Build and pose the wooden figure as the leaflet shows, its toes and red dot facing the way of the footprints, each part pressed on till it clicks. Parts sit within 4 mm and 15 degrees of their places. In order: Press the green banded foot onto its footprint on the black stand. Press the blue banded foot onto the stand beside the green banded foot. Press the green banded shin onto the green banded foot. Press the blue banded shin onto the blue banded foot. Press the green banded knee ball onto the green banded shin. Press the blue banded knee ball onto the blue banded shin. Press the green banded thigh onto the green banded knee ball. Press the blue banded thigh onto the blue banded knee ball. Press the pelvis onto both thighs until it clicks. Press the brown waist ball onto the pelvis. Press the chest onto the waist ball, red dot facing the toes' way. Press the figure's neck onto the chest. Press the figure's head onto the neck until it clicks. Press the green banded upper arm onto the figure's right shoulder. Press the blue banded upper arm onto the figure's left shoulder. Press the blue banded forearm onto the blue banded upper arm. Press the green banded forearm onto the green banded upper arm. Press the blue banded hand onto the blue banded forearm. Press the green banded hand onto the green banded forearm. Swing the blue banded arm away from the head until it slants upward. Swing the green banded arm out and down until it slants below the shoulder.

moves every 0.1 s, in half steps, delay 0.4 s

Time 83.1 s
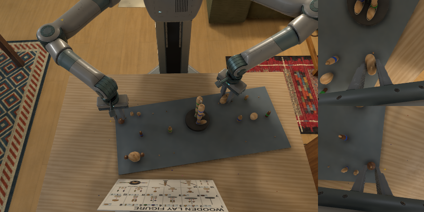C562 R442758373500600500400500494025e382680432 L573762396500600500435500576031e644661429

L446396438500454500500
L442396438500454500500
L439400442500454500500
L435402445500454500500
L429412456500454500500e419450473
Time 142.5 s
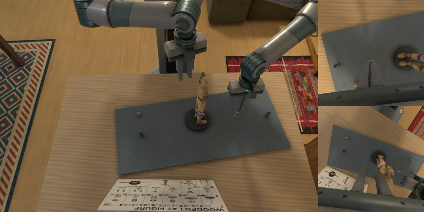C562 R516685376502600494595500532025e438634415 L578736368501599485400500492005e641647430

R418600461494482497500 L441378488e439440488
R420602463494484497500 L435380489500498500500
R422602464496488497500 L429384491
R422604466 L422388492
R424604464 L416400493
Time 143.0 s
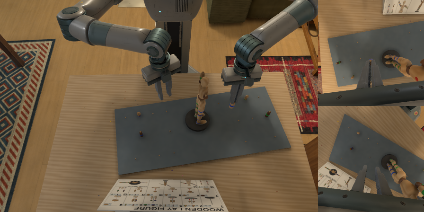C562 R498704367505599490588500548025e420647414 L567711365501599486401500489005e632634428

R424606466 L412416497
R429604471e468558510 L415438499
R435602475 L429460503
R452588484 L449482503
R469572490 L471498504
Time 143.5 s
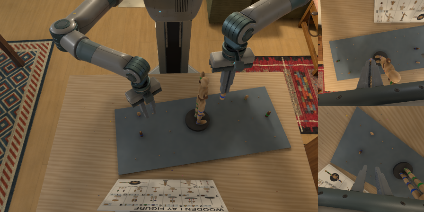C562 R481726359508599489584500555025e407662416 L552687362502599486401500488005e618622426

R486548496 L487506504
R496526499 L497506504
hold
hold
hold
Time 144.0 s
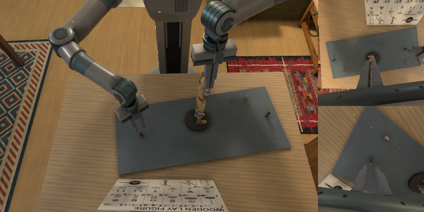C562 R469746354508599489584500555025e401673419 L539678362502599486401500488005e605618423

hold
hold
R504498503 L504500503
R506498503
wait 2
L502498502
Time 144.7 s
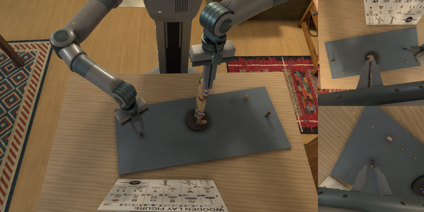C562 R468751353508599488584500555025e401675419 L538680362502599486401500488005e605618423

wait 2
R500510502 L501500504502500500500
R500522502 L501504506504500501500
R500530502 L501508506
R502530502 L499510504
R502522502 L499512504
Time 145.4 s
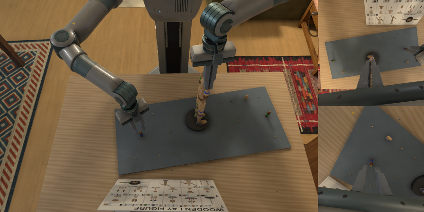C562 R469751353508599488584500555025e401675419 L538680362502599486401500488005e606618423

R502514502 L499514504
L502516502
R500500502500500500474 L502518502
L502520502
L502524502
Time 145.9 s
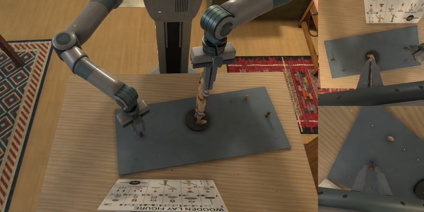C562 R469756353508599489584500555025e401678418 L538682362501599488401500488005e606619422

Le497510494
hold
L502508502
L502496502
L502494502
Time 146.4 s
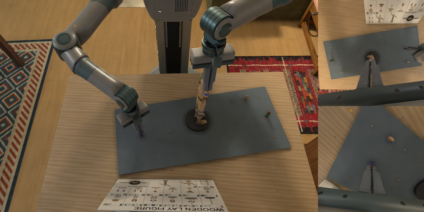C562 R468757353508599488584500555004e401679418 L538683363501599486401500488005e606620422

hold
hold
R499500504
hold
hold
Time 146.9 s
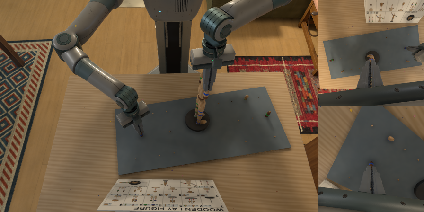C562 R468757353508599489584500555004e402679418 L538683362501599488401500488005e606620422

L500494502500500500521
hold
hold
hold
R502494502 L501494504
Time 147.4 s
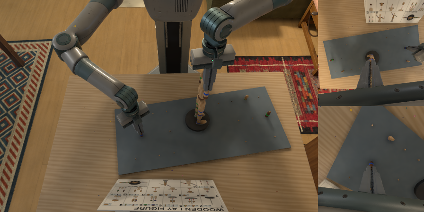C562 R468757353508599488584500555004e401679419 L538683363501599488401500488005e606619422

R502486502 L505484505
R504474503 L515476506
R506464503 L529474510
R518454504 L551482515
R535442507 L574496518
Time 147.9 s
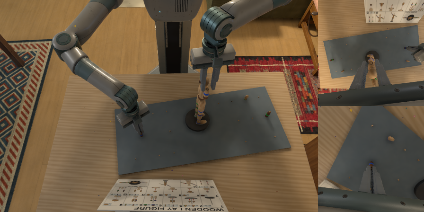C562 R468757353508599488584500555004e401679419 L538682362501599488401500488026e606619422

R555426509 L595516516
R569410511 L609536516e585528527
R575396512500498500500 L613554515e589536530
R575390514 L611566514500502500500
R571386513500496500500e557434483 L605574514498504500500
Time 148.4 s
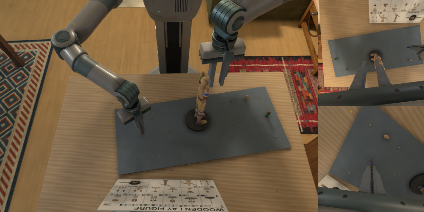C562 R472748354508599488584500555004e402675418 L547679364501599487401500488026e612618426

R567384513 L599580513498506500500
R567384515 L597586513498508498500
R567384515500498500500 L595588512
R569386515500496500500 L593590512500506498500
R569386515 L591590512500504500500e560558532
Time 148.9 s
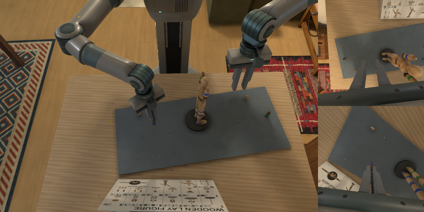C562 R487726356508599488583500556004e412663414 L570692367501599487401499490026e631626433

R571388515 L591590514e556556534
R573388514500498500500 L591590514e554556535
R575390514500498500500 L591590516e550556535
R579392514500496500500 L591590516
R583398515 L589590516
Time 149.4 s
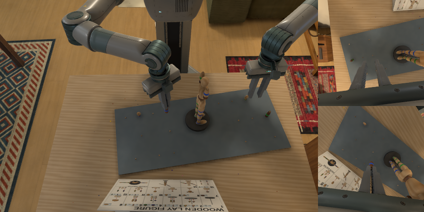C562 R502703358508599489582500558004e424649412 L591711369501599486400500494026e647639440

R587402513500496500500 L588592518
R589412514 L581592517
R589424512 L566590517
R579442510 L547580514
R563462508 L525566509e506524503
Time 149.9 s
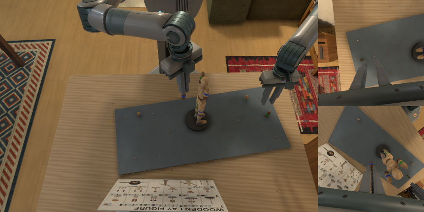C562 R519680360508599489581500559004e443636413 L610731371500599487400500494026e658650448

R543482508 L511544506
R524498505 L502522502
R510506503 L498506502
hold
hold
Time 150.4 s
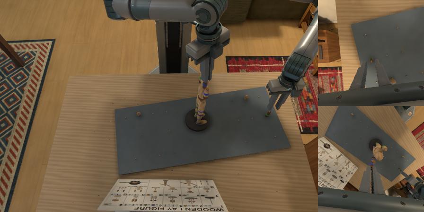C562 R536667362508599490580500560004e464628417 L622749374500599487400500494026e664660454

hold
hold
R497498504
hold
hold
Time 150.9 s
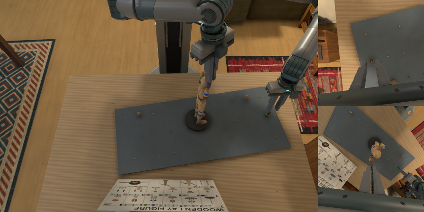C562 R539668362508599489580500560004e468628417 L622751374501599486400500494026e664661454

R496498503 L496496503
R493498505 L494496503
hold
L496496501
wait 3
R497500504 L498510502
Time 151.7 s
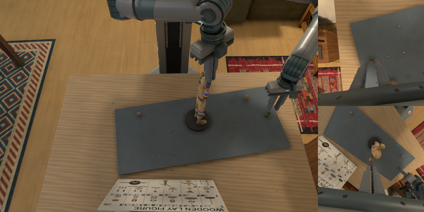C562 R538668362508599489580500560004e467628417 L622750374501599486400500494026e664661454

R497504506 L498522502
R497508506 L497532504
R497512504 L499530504
R497514504 L500522502
R497514504 L500512502
R497516504 L498506502
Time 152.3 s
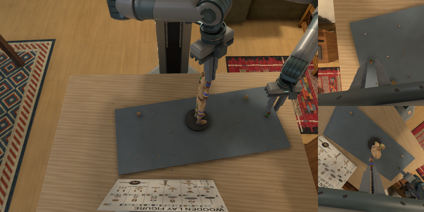C562 R538668362508599489580500560004e467628417 L622753374501599487400500494026e664661453

R496518503 L497500504498500500474
R497520504
R498524502 L498498502
hold
R498520500
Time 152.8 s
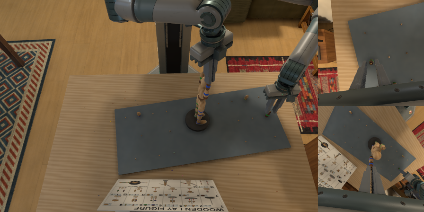C562 R539671362508599489580500560004e466630416 L622757374501599486400500494026e664663453

R498508502
R498496502
R498492502
hold
hold
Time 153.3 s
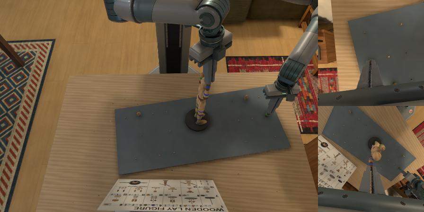C562 R538671363508599488580500560004e465630416 L622757374501599486400500494004e664663453

L497500504500500500500
hold
hold
R497498504500500500500
hold
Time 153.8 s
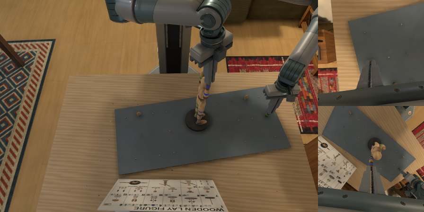C562 R538671362508599490580500560004e466630416 L622757374501599486400500494005e664663453

hold
hold
R497498504500500500521
hold
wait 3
R496490503 L499492504
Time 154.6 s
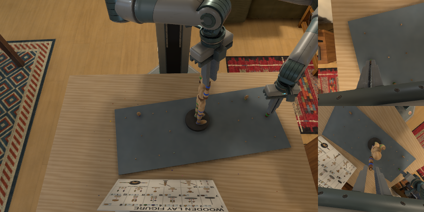C562 R538671362508599490580500560025e466630416 L622757374501599486400500494005e664663453

R495482505498498498500 L497482504
R490480513498496498500 L496470503
R483488524498494498500 L492462503
R467504536498486500500 L479452505
R454520544500478500500 L463444505
R437540550500470500500 L443430507
R424556555500464498500 L424418508
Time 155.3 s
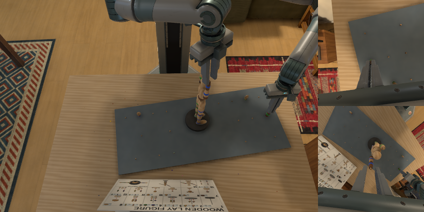C562 R538669363508599489580500561025e466629417 L622755374501599486400500494005e664663453

R414568553500462498500 L412408509500502500500e468450468
R409576549500462498500 L406404512502506500500
R408582538502464498500 L408400510502512500500
R409588531502466500500 L410400512502520500500
R410592523502468500500 L410400510500526500500
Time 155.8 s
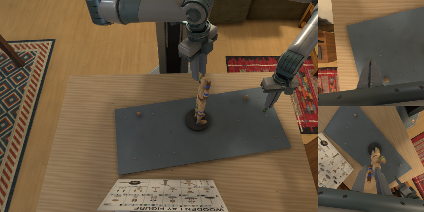C562 R529674371510599489569501573025e448632415 L614743375501599485400500494005e662658452

R413592517500470500500 L410398510500528500500
R412594511500470498500 L412396513500530500500e454444470
R412594509500470498500 L412396513500530500500e449440471
R415596505502472500500 L412396511500530500500e447440473
R417596501500472500500 L414396511500530500500e445444473
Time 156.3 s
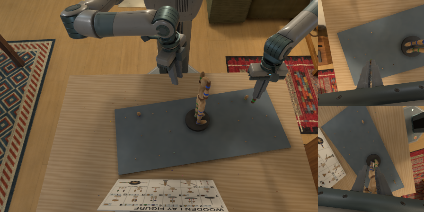C562 R510692378513599492547500588025e424645414 L595722376499599486400500504005e655647446

R419598500500470500500 L414394509500532500500e441444472
R419600500500470500500 L414396511502532500500
R421602500500470500500 L410398508500534500500
R423604500500468498500 L406402510500534500500
R427604503500466498500 L402406509500536500500
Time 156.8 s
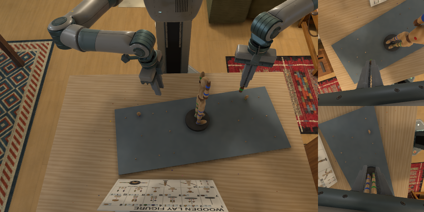C562 R492712380515599495528500596025e406660417 L576701378497599486403500526005e645634441

R429606505500464498500 L400410509500536500500
R434602510500470500500e460554529 L400420507500530500500e417458471
R444598511500476500500e466548528 L404432508500522502500e419460475
R460580513 L419452506
R476562511 L437470506
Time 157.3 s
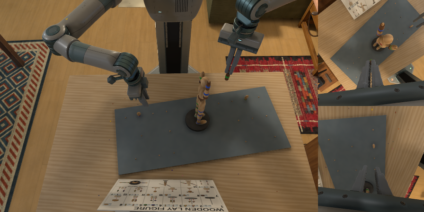C562 R476734379517599499505500600025e392675424 L557680379494599488413500549005e632623435

R489536507 L459490503
L477502503
L492506503
R502500502 L497504504
hold
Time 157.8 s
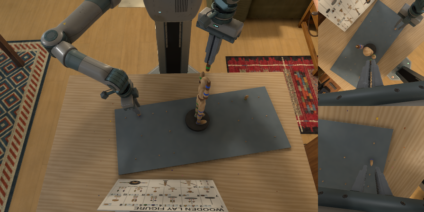C562 R465754381517598503489499599025e385685430 L538667380492599489421500561005e617615431

hold
hold
hold
R502498502
R504498501 L504500503
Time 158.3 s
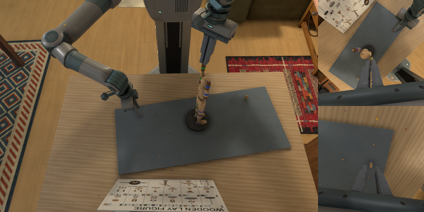C562 R464756381517598502489500599025e385686430 L535667380491599489421500561005e614615430

R506498501 L506500503
hold
hold
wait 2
R500512502498496500500 L501502504
R500526502 L501504504498500502500
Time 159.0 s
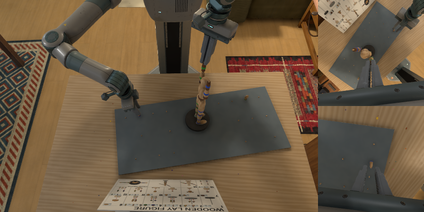C562 R465756381517598502489500599025e385686430 L536668380491599489421500561005e615615430

R499538504500496500500 L502508502
R502538502 L502512502
R502534502 L502514502
R500526502 L502514502
R500516502 L500516502
R500508502498500500474 L499518504
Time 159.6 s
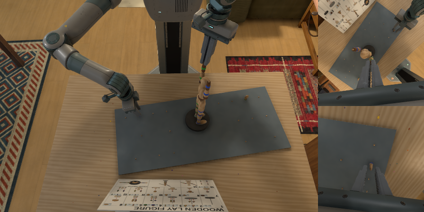C562 R465760381517598502487500599025e385688430 L536669381491599488421500561005e616616430

R502504502 L500520502
L502524500
L502524500
L502520498
L502508498
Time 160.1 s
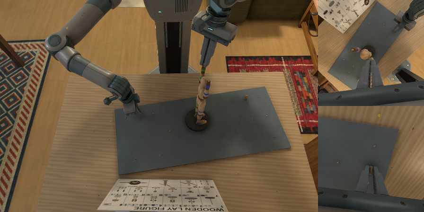C562 R465765381517598502486500599008e386691430 L536671381490599488421500561005e616617429

L502496498
L502494500
hold
L501494504
hold
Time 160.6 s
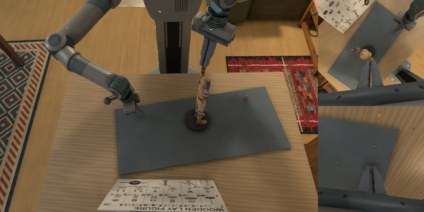C562 R465766381517598502487501599008e386691430 L536671381490599487421500561005e617617429

R500502502500500500500
hold
hold
L501498504
hold
hold
